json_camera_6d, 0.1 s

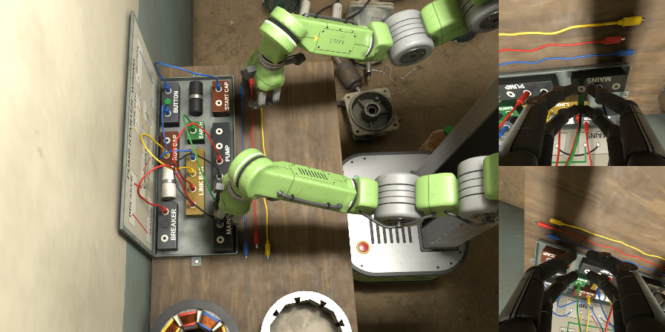R 16 -171 1267, -20 38 90, 40 87 -28, 13, tips 18 -14 147, 18 14 147, -18 15 147, -18 -14 147. L -53 89 1220, -24 30 92, -10 94 -33, 12, tips 18 14 147, 18 -14 147, -18 -10 147, -18 7 147. Base. Camera 1274, -2 -33 -94
{"right": {"position": [0.016, -0.171, 1.267], "rotation": [0.895, -0.308, 0.324, 0.401, 0.874, -0.276], "gripper": 0.013, "thumb": [0.018, -0.014, 0.147], "index": [0.018, 0.014, 0.147], "middle": [-0.018, 0.015, 0.147], "ring": [-0.018, -0.014, 0.147]}, "left": {"position": [-0.053, 0.089, 1.220], "rotation": [0.965, 0.169, 0.200, -0.097, 0.940, -0.326], "gripper": 0.012, "thumb": [0.018, 0.014, 0.147], "index": [0.018, -0.014, 0.147], "middle": [-0.018, -0.010, 0.147], "ring": [-0.018, 0.007, 0.147]}, "base": [0.000, 0.000, 0.000]}

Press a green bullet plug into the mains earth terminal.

{"right": {"position": [0.020, -0.183, 1.280], "rotation": [0.780, -0.542, 0.312, 0.614, 0.759, -0.216], "gripper": 0.013, "thumb": [0.018, -0.014, 0.147], "index": [0.018, 0.014, 0.147], "middle": [-0.018, 0.014, 0.147], "ring": [-0.018, -0.015, 0.147]}, "left": {"position": [-0.055, 0.089, 1.221], "rotation": [0.965, 0.168, 0.200, -0.097, 0.941, -0.326], "gripper": 0.013, "thumb": [0.018, 0.014, 0.147], "index": [0.018, -0.014, 0.147], "middle": [-0.018, -0.001, 0.143], "ring": [-0.018, -0.002, 0.142]}, "base": [0.000, 0.000, 0.000]}
